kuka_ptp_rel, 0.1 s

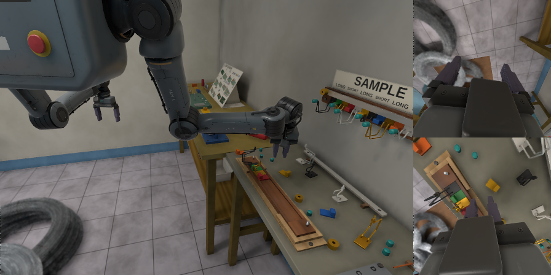R joints 20 -1 86 99 -42 -98 -46, 276 -619 937, 25 -5 -97, 2 -100 5, 26. L joints 14 -4 7 89 -23 -104 17, 505 239 936, 0 0 -100, 0 -100 0, 94. Torso joints 572. Base. Camera -493 -440 1387, 88 13 -46, 15 -99 0

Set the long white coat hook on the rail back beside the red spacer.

R: PTP_REL {A1 -1.61, A2 2.53, A3 -4.45, A4 -2.66, A5 3.81, A6 2.91, A7 5.98}
